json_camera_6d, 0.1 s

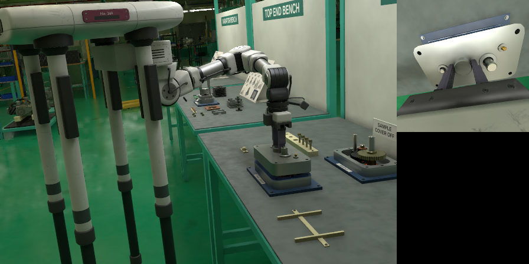R 261 49 1340, 7 97 22, 17 21 -96, 40. Base. Camera 1309, -9 -97 -23
{"arm": {"position": [0.261, 0.049, 1.340], "rotation": [0.983, -0.108, 0.149, 0.169, 0.209, -0.963], "gripper": 0.040}, "base": [0.000, 0.000, 0.000]}

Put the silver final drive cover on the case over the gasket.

{"arm": {"position": [0.261, 0.055, 1.341], "rotation": [0.983, -0.108, 0.149, 0.168, 0.204, -0.964], "gripper": 0.000}, "base": [0.000, 0.000, 0.000]}
